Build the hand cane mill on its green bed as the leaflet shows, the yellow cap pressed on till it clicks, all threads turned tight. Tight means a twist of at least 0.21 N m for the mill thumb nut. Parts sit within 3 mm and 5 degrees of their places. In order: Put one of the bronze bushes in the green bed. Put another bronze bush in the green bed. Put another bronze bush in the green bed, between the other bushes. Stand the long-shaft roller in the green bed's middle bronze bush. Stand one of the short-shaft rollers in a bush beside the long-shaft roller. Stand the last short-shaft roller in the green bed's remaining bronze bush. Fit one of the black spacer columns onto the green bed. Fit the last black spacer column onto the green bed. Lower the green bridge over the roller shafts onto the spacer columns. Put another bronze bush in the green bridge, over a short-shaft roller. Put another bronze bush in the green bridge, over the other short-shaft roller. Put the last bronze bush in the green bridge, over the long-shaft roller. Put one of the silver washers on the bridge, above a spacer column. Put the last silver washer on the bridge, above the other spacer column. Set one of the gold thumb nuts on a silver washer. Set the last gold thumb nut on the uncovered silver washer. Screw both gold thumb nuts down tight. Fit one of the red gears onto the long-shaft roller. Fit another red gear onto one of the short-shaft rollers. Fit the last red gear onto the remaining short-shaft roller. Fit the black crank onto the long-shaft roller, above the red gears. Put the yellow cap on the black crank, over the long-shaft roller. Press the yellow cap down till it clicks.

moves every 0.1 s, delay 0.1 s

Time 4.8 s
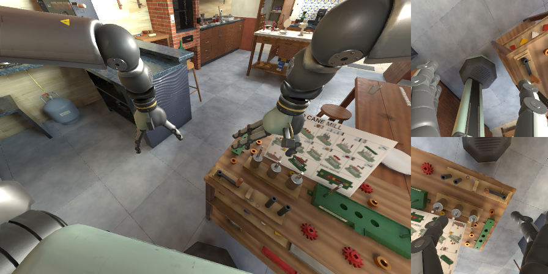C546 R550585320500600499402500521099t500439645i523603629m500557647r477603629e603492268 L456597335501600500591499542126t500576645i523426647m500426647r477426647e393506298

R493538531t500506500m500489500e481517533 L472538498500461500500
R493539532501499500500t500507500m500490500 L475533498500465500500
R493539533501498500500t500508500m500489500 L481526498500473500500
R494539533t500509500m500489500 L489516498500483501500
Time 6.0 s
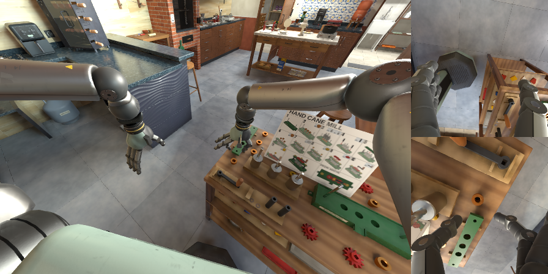C546 R542639361500600499401500516047t500463645i523602630m500528646r477602630e578532303 L444614334500600500554500584126t500576645i523426647m500426647r477426647e384518297

R500534503t500504500m500503501e496533507
R501521499i500502499r500502499e498523504
hold
R501500499
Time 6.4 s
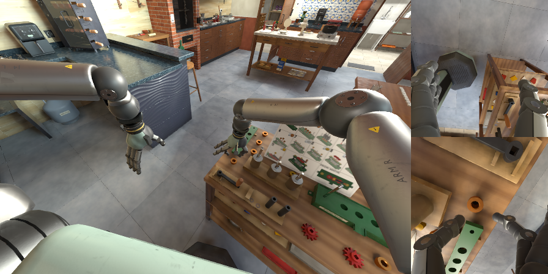C546 R541649362500600500401500516045t500467645i523603629m500530647r477603629e577542305 L444614334500600500554500584126t500576645i523426647m500426647r477426647e384518297

hold
hold
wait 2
R501498498 L502498498
R501498497
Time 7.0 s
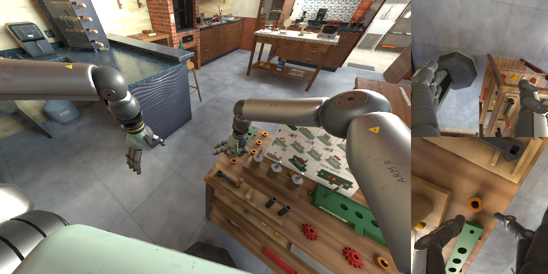C546 R541649362500600500401500516045t500467645i523603629m500530647r477603629e577541305 L444614334500600500554500584126t500576645i523426647m500426647r477426647e384518297

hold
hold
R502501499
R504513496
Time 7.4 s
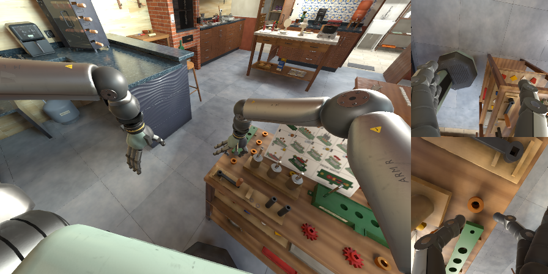C546 R541649362500600500401500516045t500467645i523603629m500530647r477603629e577541305 L444614334500600500554500584126t500576645i523426647m500426647r477426647e384518297

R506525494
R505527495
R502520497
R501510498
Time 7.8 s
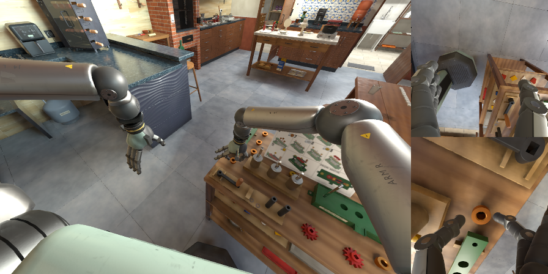C546 R543660360500600500401500516046t500467645i523603629m500531647r477603629e578548305 L444614334500600500554500584126t500576645i523426647m500426647r477426647e384518297

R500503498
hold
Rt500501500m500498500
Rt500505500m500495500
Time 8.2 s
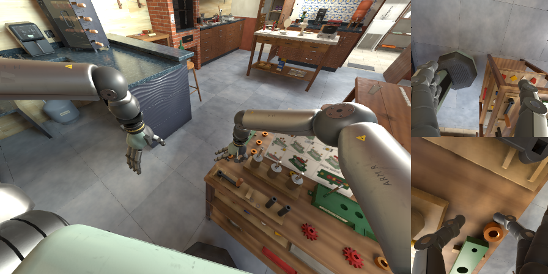C546 R543661360500600500401500516045t500467645i523603629m500530647r477603629e578549306 L444614334500600500554500584126t500576645i523426647m500426647r477426647e384518297

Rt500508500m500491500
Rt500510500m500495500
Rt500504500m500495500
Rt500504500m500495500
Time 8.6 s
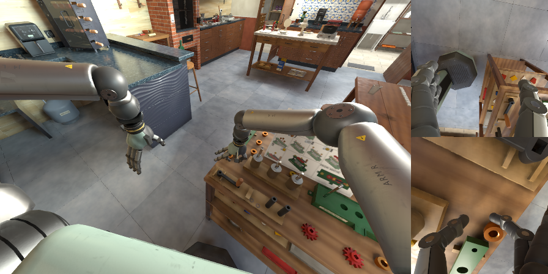C546 R543661360500600500401500516030t500475645i523603629m500523647r477603629e578549306 L444614334500600500554500584126t500576645i523426647m500426647r477426647e384518297

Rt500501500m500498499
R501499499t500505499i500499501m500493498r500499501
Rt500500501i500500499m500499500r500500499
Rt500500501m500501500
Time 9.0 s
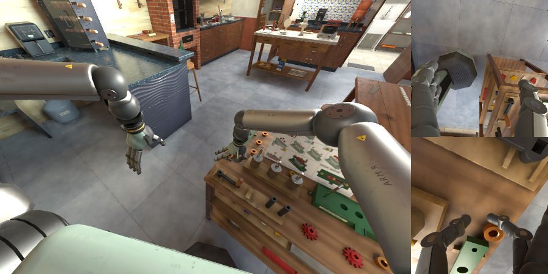C546 R543661360500600500401500516022t500478644i523602630m500518646r477602630e578549306 L444614334500600500554500584126t500576645i523426647m500426647r477426647e384518297

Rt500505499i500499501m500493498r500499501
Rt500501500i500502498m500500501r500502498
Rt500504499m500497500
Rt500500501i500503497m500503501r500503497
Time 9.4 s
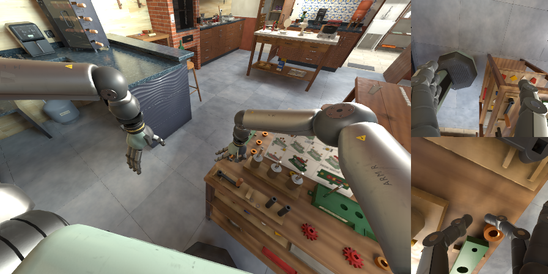C546 R543661360500600500401500516020t500480645i523600632m500518646r477600632e578549306 L444614334500600500554500584126t500576645i523426647m500426647r477426647e384518297

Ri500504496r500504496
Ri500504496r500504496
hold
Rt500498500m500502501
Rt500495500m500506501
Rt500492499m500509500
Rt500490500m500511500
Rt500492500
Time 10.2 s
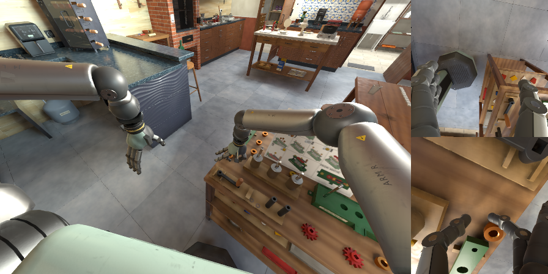C546 R543661360500600500401500516032t500474645i523600632m500525647r477600632e578549306 L444614334500600500554500584126t500576645i523426647m500426647r477426647e384518297

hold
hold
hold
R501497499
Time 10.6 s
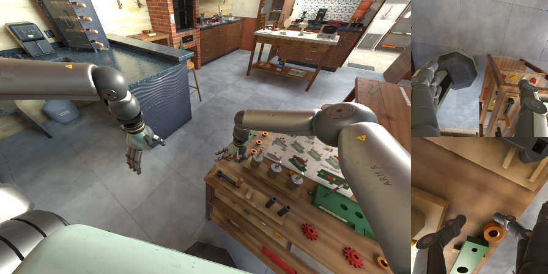C546 R543661360500600500401500516045t500468645i523600632m500531647r477600632e578549306 L444614334500600500554500584126t500576645i523426647m500426647r477426647e384518297

R501486499
R499475501500501500500
R494472512500509500500
R490475523500516500500
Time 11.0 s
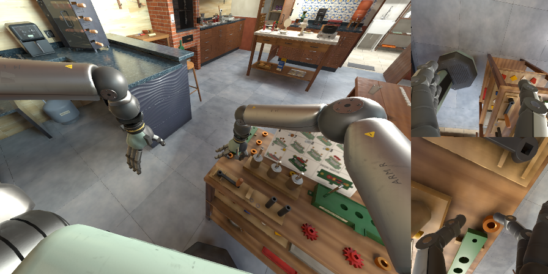C546 R542652363500600500402500521045t500468645i523600632m500531647r477600632e577545306 L444614334500600500554500584126t500576645i523426647m500426647r477426647e384518298

R490487522500514500500
R493498515500509500500
R498502506500504500500
hold
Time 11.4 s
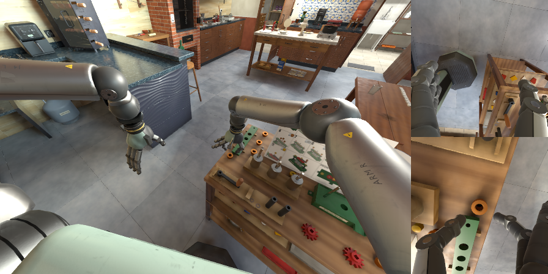C546 R539649370500600500406500535045t500468645i523600632m500531647r477600632e569547307 L444614334500600500554500584126t500576645i523426647m500426647r477426647e385518297

hold
hold
R500512497
R500525497500501500500
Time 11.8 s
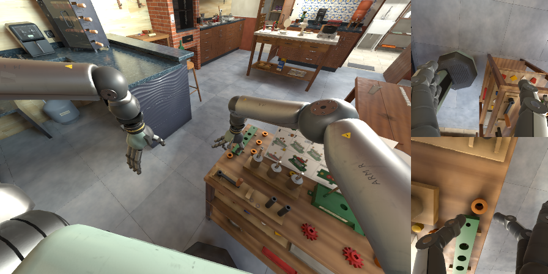C546 R539651370500600500406500535045t500468645i523600632m500531647r477600632e568549307 L444614334500600500554500584126t500576645i523426647m500426647r477426647e384518298

R500527497
R500519499
R501509498
hold
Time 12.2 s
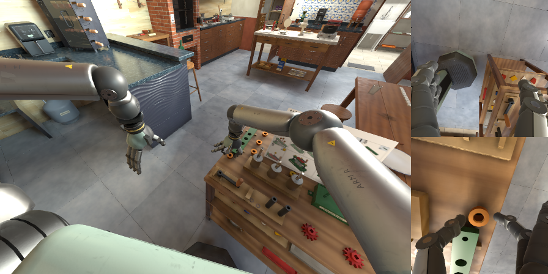C546 R539660370500600500407500536045t500468645i523600632m500531647r477600632e566555307 L444614334500600500554500584126t500576645i523426647m500426647r477426647e384518297

R501499498
Rt500502500i500503497m500498500r500503497
Rt500506500m500494500
Rt500509500m500491500
Rt500505500i500503497m500495500r500503497
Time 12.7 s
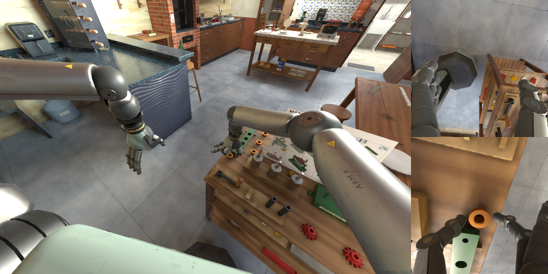C546 R539660370500600500407500536041t500470645i523599632m500529647r477599632e566555307 L444614334500600500554500584126t500576645i523426647m500426647r477426647e384518297

Rt500506500m500494500
Rt500503499m500495499
Rt500509497i500501499m500486495r500501499
Rt500515495i500498501m500477491r500498501
Rt500516494i500495504m500475490r500495504
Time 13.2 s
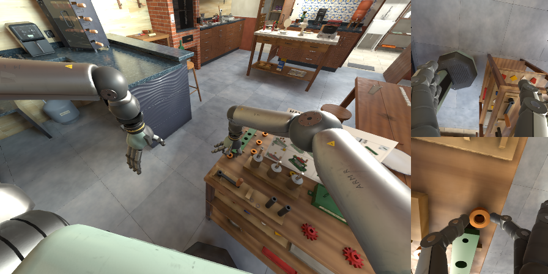C546 R539660370500600500407500536030t500475645i523598633m500523647r477598633e566555307 L444614334500600500554500584126t500576645i523426647m500426647r477426647e384518297

Rt500517494i500495504r500495504
Ri500496502r500496502
Ri500498502r500498502
Ri500498501r500498501
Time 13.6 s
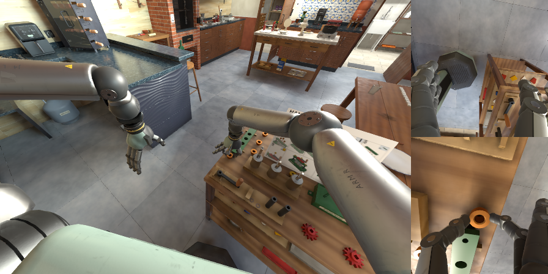C546 R539660370500600500407500536029t500476645i523590639m500523646r477590639e566555307 L444614334500600500554500584126t500576645i523426647m500426647r477426647e384518297

R501496498i500494503r500494503
R502483499
R506469500500499500500i500494503r500494503
R521466501500495500500i500494503r500494503
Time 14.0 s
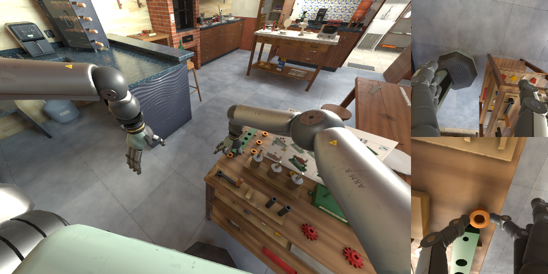C546 R539656370500600500407500536029t500476645i523584642m500523646r477584642e569551307 L444614334500600500554500584126t500576645i523426647m500426647r477426647e384518297

R537470503500491500500
R548476505500490500500i500495502r500495502
R550479505500489500500
R549481502500489500500
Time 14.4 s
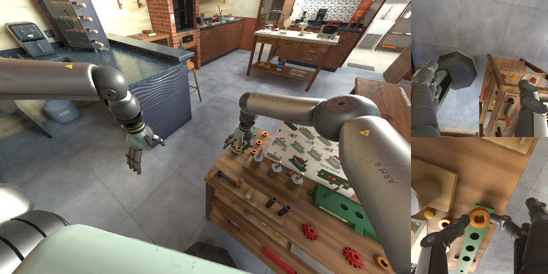C546 R555644372500600500403500524029t500476645i523578645m500523646r477578645e579542305 L444614334500600500554500584126t500576645i523426647m500426647r477426647e384518297

R549481500500489500500e525495493
R551481498500489500500e523497493
R552483495500489500500e522494492
R550483493500489499500e521493491
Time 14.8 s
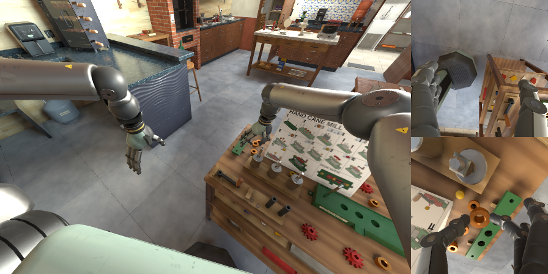C546 R577636372500600500400500507029t500476645i523577645m500523646r477577645e591538301 L444614334500600500554500584126t500576645i523426647m500426647r477426647e384518297

R549483490500489499500e521493490
R549483487500489500500e524492487
R548484484500489500500
R548488480500489499500e527495483
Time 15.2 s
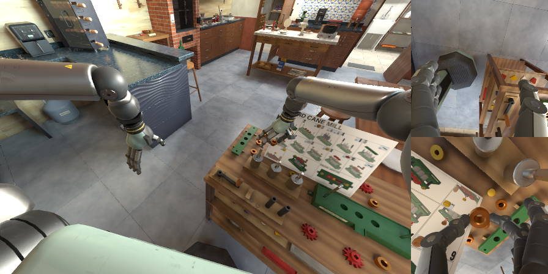C546 R595630369500600500400500492029t500476645i523577645m500523646r477577645e600535296 L444614334500600500554500584126t500576645i523426647m500426647r477426647e384518297

R547492476500488499500
R545496472500488500500
R543496470500489500500
R541497466500489500500e531500472
